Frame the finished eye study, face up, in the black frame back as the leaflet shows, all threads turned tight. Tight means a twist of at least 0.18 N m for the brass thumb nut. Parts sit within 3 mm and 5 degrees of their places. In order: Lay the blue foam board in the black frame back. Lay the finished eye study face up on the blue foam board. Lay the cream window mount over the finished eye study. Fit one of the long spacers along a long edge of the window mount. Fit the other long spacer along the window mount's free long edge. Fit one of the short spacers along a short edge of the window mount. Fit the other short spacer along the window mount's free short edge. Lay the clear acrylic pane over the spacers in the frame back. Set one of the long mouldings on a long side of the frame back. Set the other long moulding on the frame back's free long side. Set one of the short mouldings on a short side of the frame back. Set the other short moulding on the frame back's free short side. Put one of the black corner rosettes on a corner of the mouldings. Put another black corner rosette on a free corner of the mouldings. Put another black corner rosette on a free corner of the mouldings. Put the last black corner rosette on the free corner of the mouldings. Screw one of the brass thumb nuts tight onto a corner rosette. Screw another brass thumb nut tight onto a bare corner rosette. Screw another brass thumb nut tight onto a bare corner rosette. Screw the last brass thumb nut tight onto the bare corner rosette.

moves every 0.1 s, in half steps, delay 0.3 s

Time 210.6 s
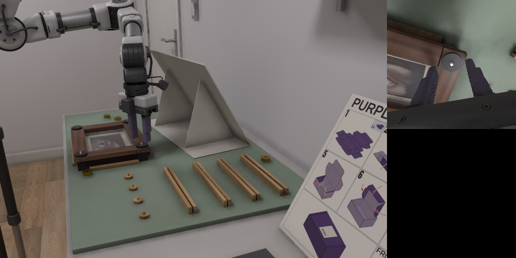C518 R458593515500600500575500434043e439511600

R461508469500464500500
R457512468500462500500
R457510468500462500500
R457510468500462500500
R457510468500462500500
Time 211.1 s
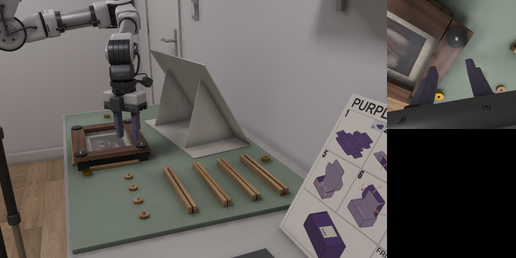C518 R450591509500600500589500455043e440509596

R457512468500462500500
R459512469500462500500
R456514470500462502500
R456514472500462502500
R456516474500460500500
